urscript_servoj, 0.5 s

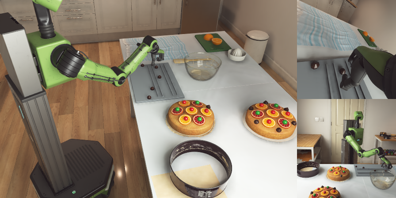R joints 47 -12 74 -85 -14, 683 -30 41, 0 0 -100, 94 34 0, 30, tips 16 16 107, 16 78 108, 7 43 74, -10 40 66. Torso joints 537. Base. Camera -296 -1197 907, 49 63 -61, 79 -62 0
servoj([0.8167, -0.2053, 1.2933, -1.4884, -0.2393])
rq_move(177)
set_thumb([0.016, 0.016, 0.107])
set_index([0.016, 0.078, 0.108])
set_middle([0.007, 0.043, 0.074])
set_ring([-0.010, 0.040, 0.066])
set_torso([0.537])
set_base([0.000, 0.000, 0.0000])

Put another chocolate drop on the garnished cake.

servoj([0.7934, -0.2034, 1.2788, -1.4485, -0.2364])
rq_move(218)
set_thumb([0.017, 0.028, 0.106])
set_index([0.017, 0.066, 0.108])
set_base([0.000, 0.000, -0.0002])
